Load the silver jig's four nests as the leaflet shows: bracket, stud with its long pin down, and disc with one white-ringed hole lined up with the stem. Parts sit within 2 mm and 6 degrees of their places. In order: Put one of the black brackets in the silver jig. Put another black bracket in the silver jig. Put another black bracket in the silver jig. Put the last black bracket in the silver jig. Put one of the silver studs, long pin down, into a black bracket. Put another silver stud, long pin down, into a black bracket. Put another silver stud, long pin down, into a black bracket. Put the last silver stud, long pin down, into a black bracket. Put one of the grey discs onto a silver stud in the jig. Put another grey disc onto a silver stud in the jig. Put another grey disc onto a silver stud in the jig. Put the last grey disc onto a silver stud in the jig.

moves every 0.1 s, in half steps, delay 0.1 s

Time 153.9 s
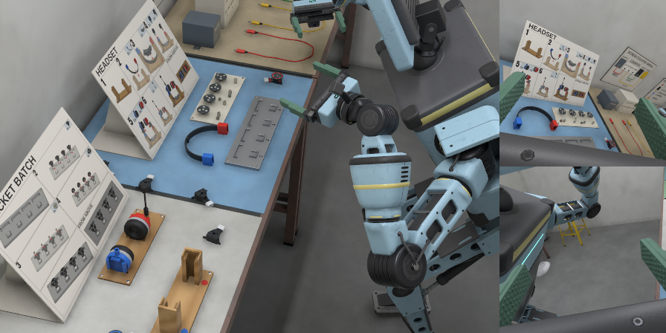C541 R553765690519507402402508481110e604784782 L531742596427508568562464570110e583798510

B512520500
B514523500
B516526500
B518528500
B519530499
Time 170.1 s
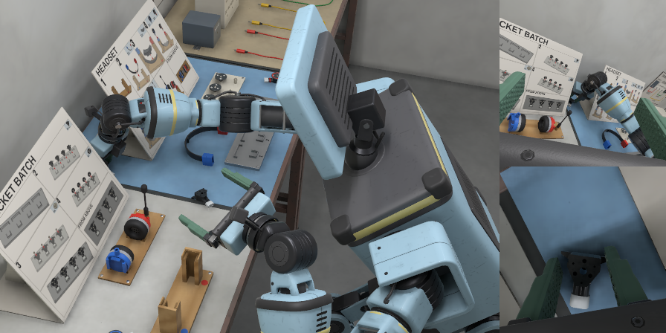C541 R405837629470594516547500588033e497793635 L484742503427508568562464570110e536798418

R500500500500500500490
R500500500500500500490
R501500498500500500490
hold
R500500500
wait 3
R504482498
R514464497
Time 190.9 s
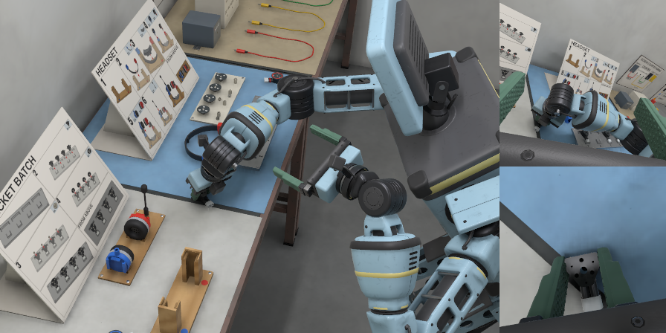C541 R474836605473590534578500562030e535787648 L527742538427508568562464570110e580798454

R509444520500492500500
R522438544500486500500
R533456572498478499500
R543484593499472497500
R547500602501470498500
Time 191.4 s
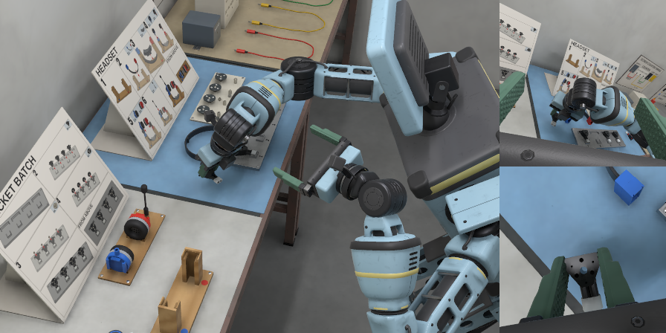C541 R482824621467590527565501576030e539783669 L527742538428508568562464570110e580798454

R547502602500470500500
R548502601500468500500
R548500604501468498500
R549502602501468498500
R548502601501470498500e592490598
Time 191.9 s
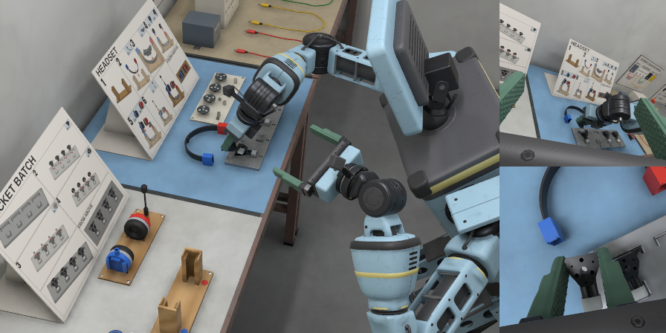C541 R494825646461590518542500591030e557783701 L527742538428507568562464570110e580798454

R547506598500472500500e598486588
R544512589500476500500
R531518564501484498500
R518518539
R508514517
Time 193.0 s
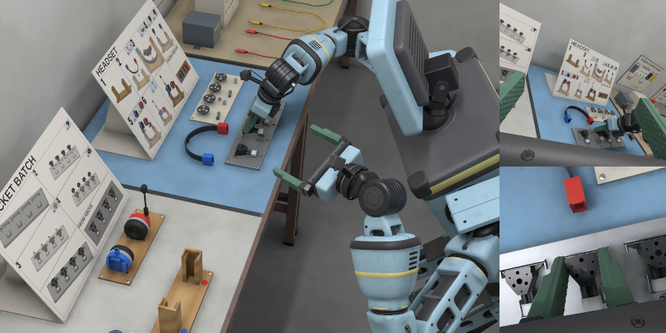C541 R504831667459591511526499597030e579782717 L527742538427508568562464570110e580798454

R502516501501500498500
R500510500
R500508500
hold
R500502500
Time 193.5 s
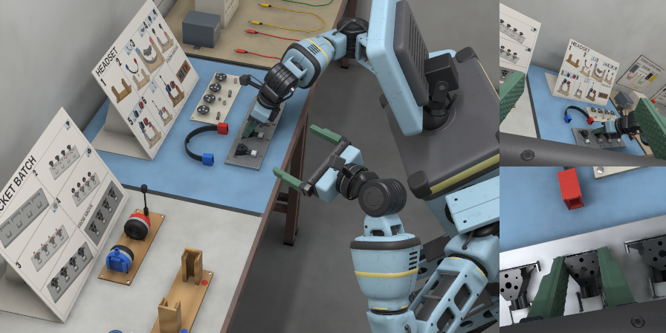C541 R504834667460591512526499597030e579783717 L527742538427508568562464570110e580798454

hold
hold
R500500500500500500510
R500500500500500500509
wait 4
R500480500
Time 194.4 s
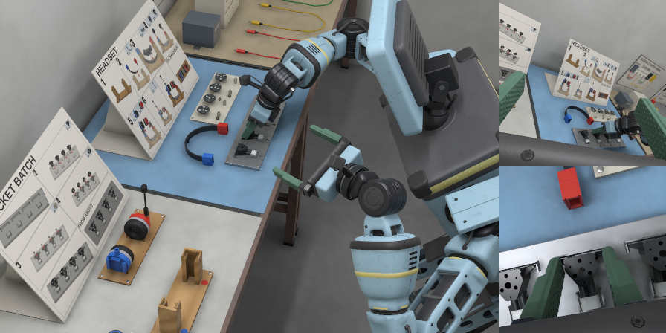C541 R504834667460591512526499597039e578783717 L527742538427508568562464570110e580798454

R499462506501496498500
R486458534498478492500
R473470566496460481476
R465488586496448476500
R462506594499444476500
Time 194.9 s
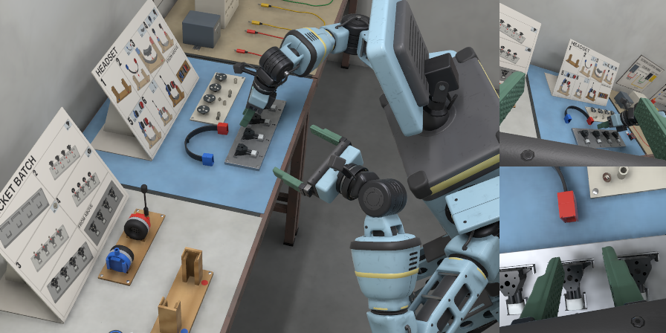C541 R499826679470595501501499600023e581781719 L527742538427508568562464570110e580798454

R462514599503442473500
R462514601507440474500e452496475
R463512597508442476500e443492467
R466510592511446479500
R475510574511458483500
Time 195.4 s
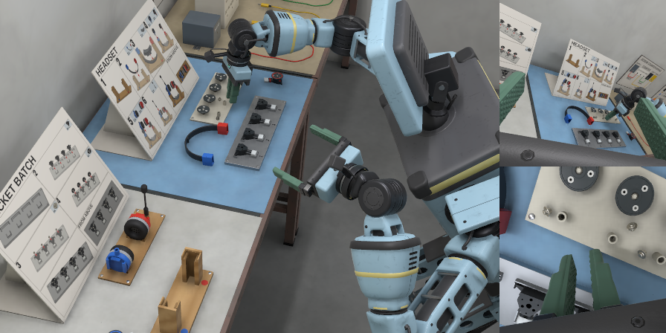C541 R490829703492600495454501589015e569780712 L527742538427508568562464570110e580798454

R483508550509470489500
R489502529506484494500
R495500511504494498500
hold
hold
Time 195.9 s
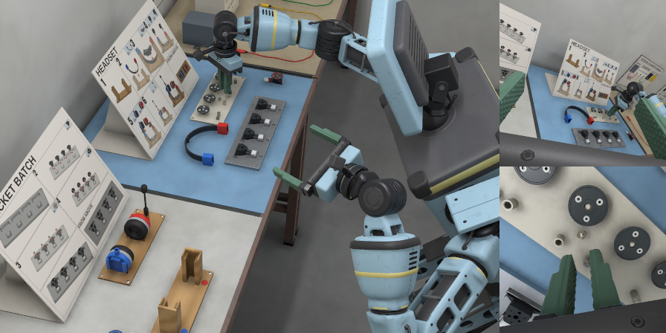C541 R486830712500600499438501578015e563780707 L527742538427508568562464570110e580798454

R492514497502502501500
R487528494502504501500
R488532493
R492528495500502500500
R497520498
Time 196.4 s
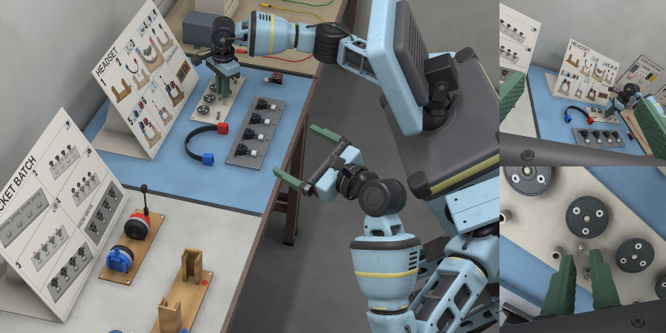C541 R484836711500600500439500580015e561782705 L527743538427508568562464570110e580798454

R498512499
hold
R500502500
R500500500500500500485
hold
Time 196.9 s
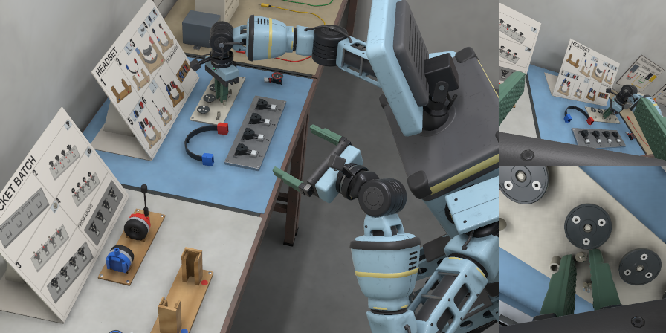C541 R484838711500600500440500580015e561783705 L527742538427508568562464570110e580798454

hold
hold
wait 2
R500486500
R499472497
R496472481
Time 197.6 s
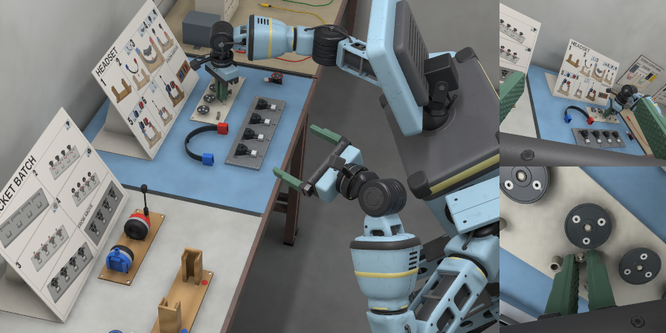C541 R484836711500600500440500580010e561781705 L527742538427508568562464570110e580798454

R491480461
R487494449
R489506450
R493516470
R497520489
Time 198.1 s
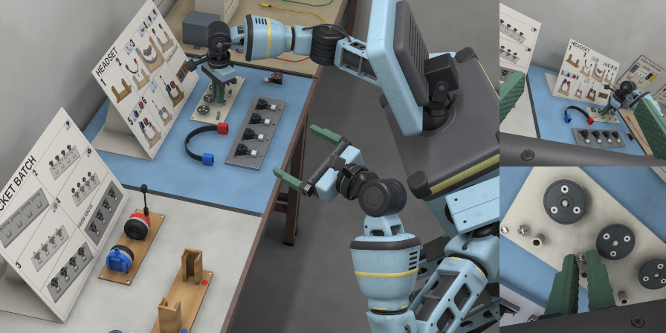C541 R481834701500600500440500580010e559782702 L527742538427508568562464570110e580798454

R500520500
R500518500
hold
hold
R500500500
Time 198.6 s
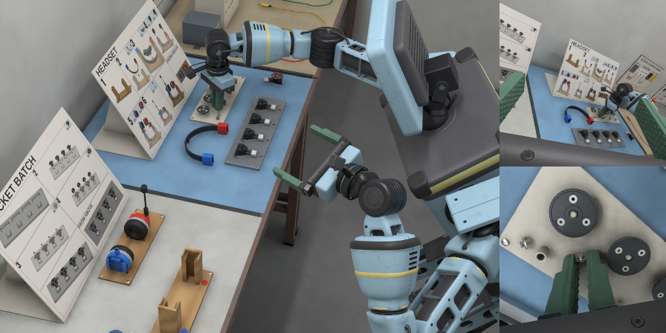C541 R481838700500600500440500580010e559783702 L527742538427508568562464570110e580798454

hold
R500500500500500500510
R500500500500500500507
hold
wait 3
R498482499
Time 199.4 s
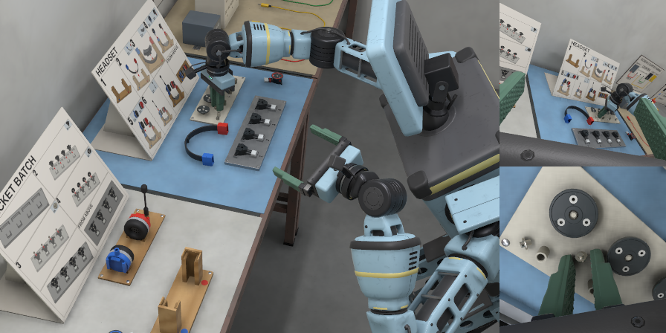C541 R481838700500600500440500580017e559783702 L527742538427508568562464570110e580798454

R497464498
R489458491501500498500
R481466486502500497500
R486482489
R493494496
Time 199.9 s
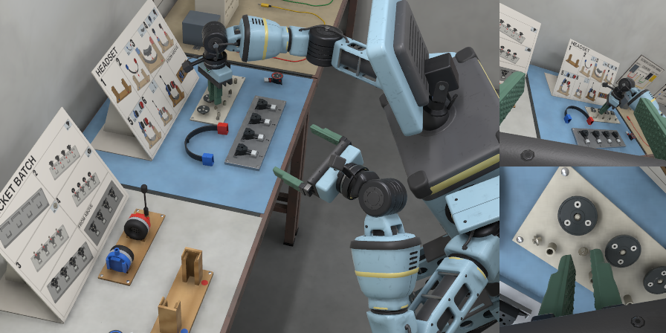C541 R478829698501600501440500580017e555779698 L527742538427508568562464570110e580798454

hold
hold
R500514500500502500500
R502526501500506500500
R502532501
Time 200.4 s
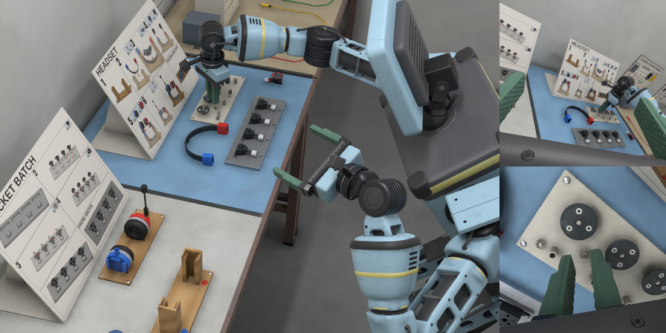C541 R478832698501600501441500581017e555781698 L527742538427508568562464570110e580798454

R500530500500504500500
R500524500
R500514500
hold
hold
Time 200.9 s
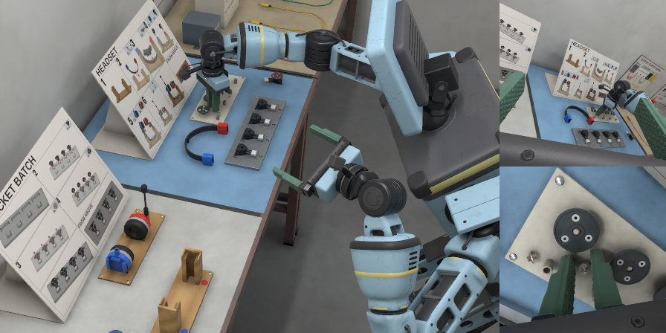C541 R478837698501600501443500582017e555783698 L527742538427508568562464570110e580798454

R500500500500500500483
hold
hold
hold
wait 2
R500480500
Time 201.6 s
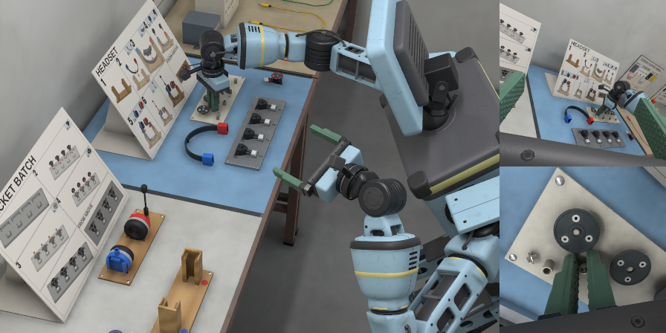C541 R478837698501600501443500582010e555783698 L527742538427508568562464570110e580798454

R501460498499500502500
R515456488493500512500
R530466474485500524500
R540472471479502529500
R547482463474502533500
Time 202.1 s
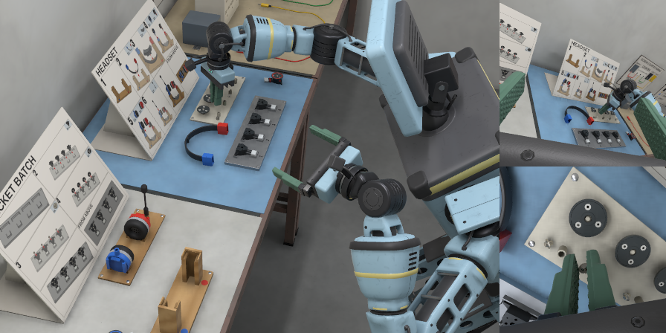C541 R482829694489599494443499582010e567781710 L527742538427508568562464570110e580798454

R554492456471500539500
R560496450468500544500
R566496447465500549500
R571494443463500552500
R575492441463500552500
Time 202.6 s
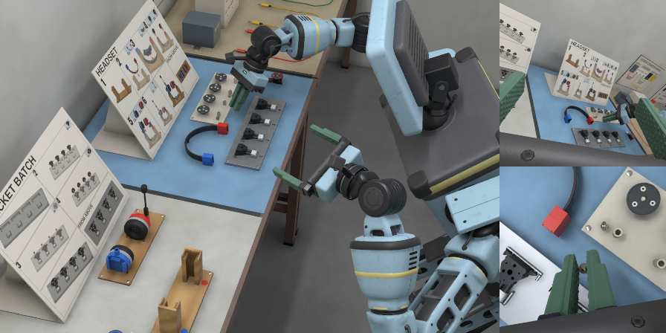C541 R498827682453582469444499583010e601779726 L527742538428507568562464570110e580798454

R569492446465500549500e613466516
R553492460474500538500e577480506
R536494473481500526500
R517498487490500512500
hold
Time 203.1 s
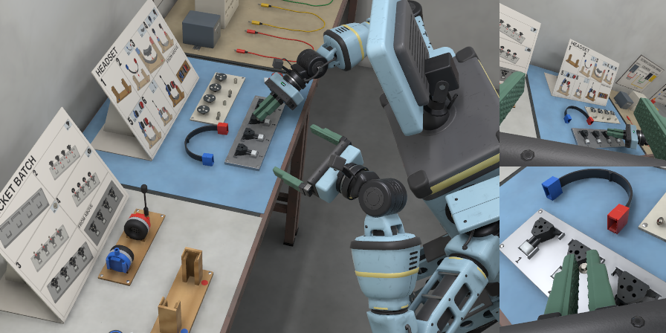C541 R512825671429552453444500583010e619774727 L527742538427507568562464570110e580798454

R501500498
hold
R498502496
R489506491
R477510483
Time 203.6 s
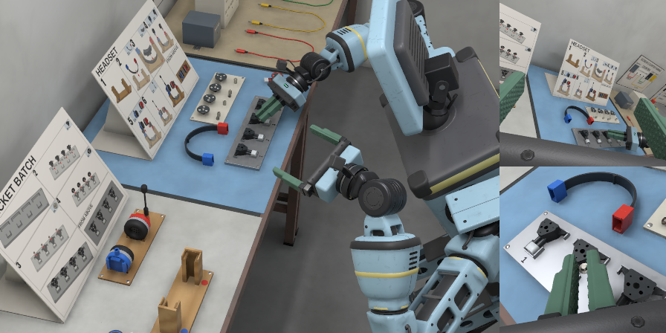C541 R512825670429551452444500583010e618774727 L527742538427508568562464570110e580798454

R468516475
R465518473
R476516482
R490512494
R498508499
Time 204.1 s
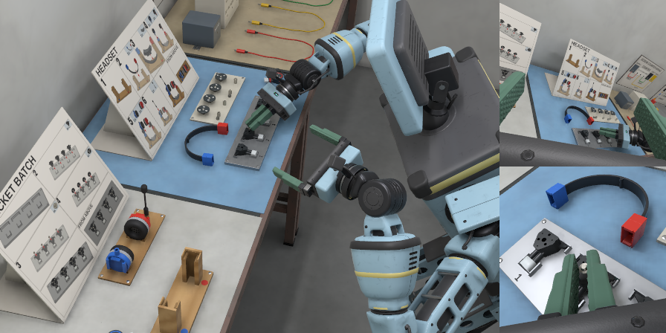C541 R505829665429551452444500583010e609778727 L527742538427508568562464570110e580798454

R500506500
R500504500
R500504500
hold
hold
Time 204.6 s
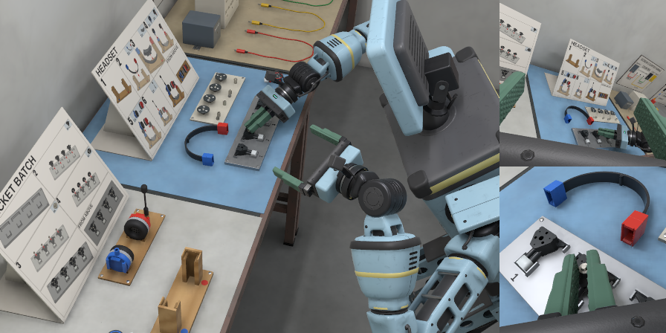C541 R505830665429551452444500583010e608778727 L527742538427508568562464570110e580798454

hold
hold
R500500500502500501510
R500500500502500501508
hold
hold
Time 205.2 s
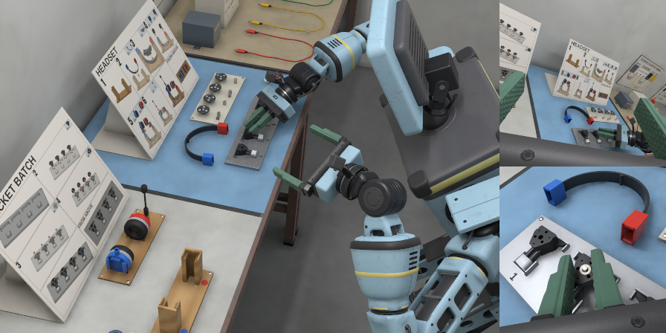C541 R505830665429551453444499583018e608778727 L527742538427508568562464570110e580798454

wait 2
R500482500
R499464506499504497503
R493466533504520490500
R488480561509536482500
R484488582511550479500
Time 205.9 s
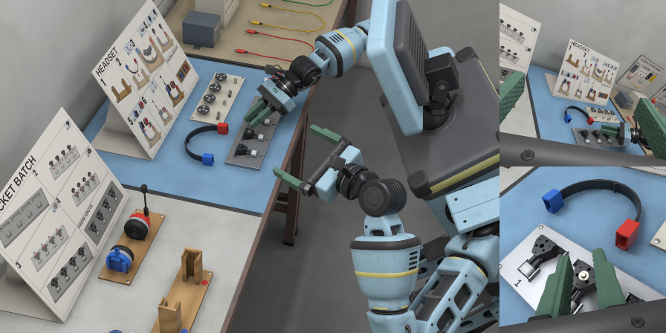C541 R504825670427556461453500588021e610777727 L527742538427508568562464570110e580798454

R484494594509556475500
R484498596505560473500
R487498596504560472500
R487498596501560472500
R489498592498558473500
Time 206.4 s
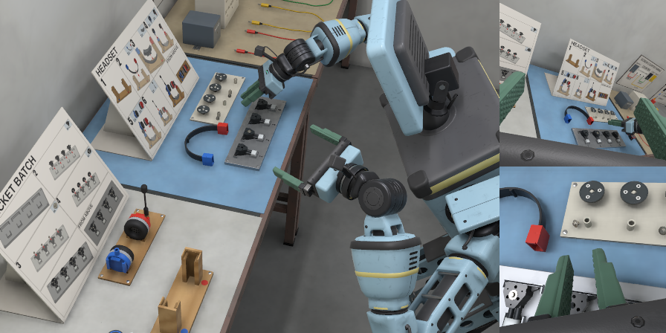C541 R500823695433575502504500600021e605777727 L527742538427508568562464570110e580798454

R490500595494558472500
R491500598492558471500
R488508601492550476500
R488518606492538483500e465500492
R490520591495522492500e480498494
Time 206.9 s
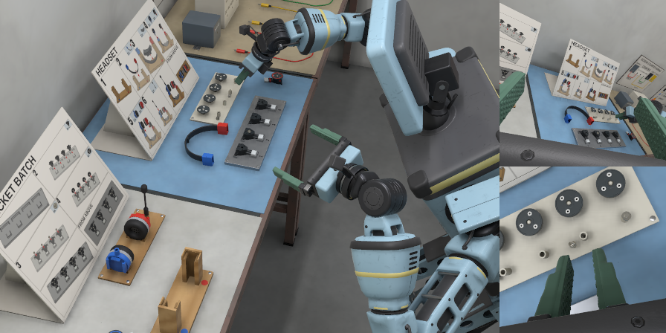C541 R497824721460589524551500586021e594779724 L527742538427508568562464570110e580798454

R492514566499508497500
R496512533
R497506512
hold
hold
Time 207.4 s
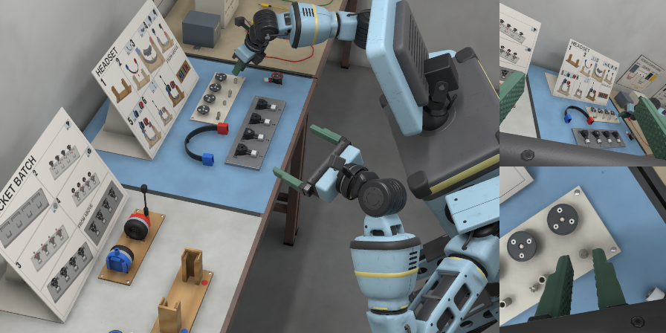C541 R495827734464590525557500582021e592780723 L527742538427508568562464570110e580798454

R494512501
R490524505
R489530507
R489530507
R492522505
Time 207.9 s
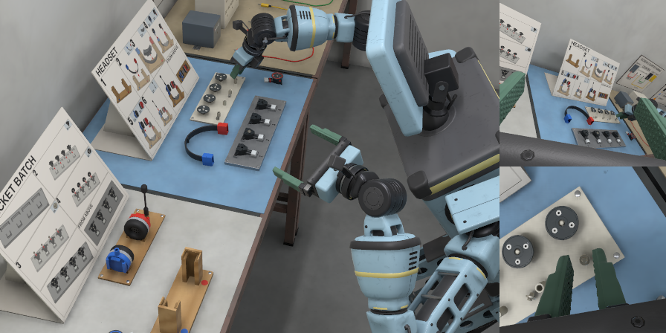C541 R493832735464590525557499582021e590781723 L527742538427508568562464570110e580798454

R495512504
hold
hold
R500500500499500502479
hold
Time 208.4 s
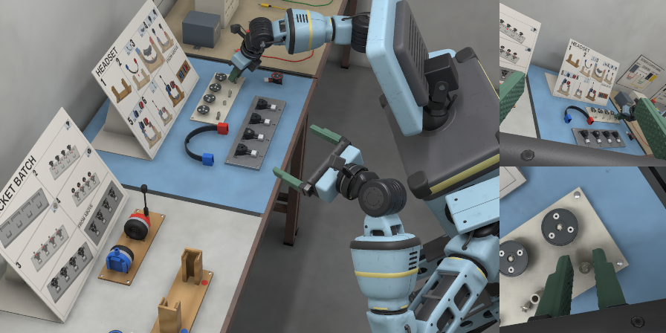C541 R492834735464590525557500582021e590782722 L527742538427508568562464570110e580798454

R500500500500500500500
hold
hold
hold
R500484500
R503470495
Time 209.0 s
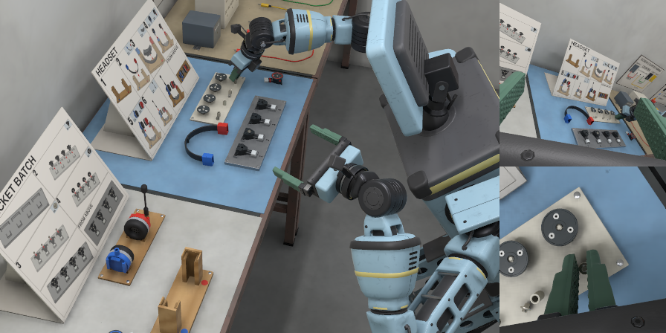C541 R492833735464590525557500582010e590781722 L527742538427508568562464570110e580798454

R520464475500498500500
R537466452500496500500
R550478435500494500500
R557492425498494499500
R559500421499494497500
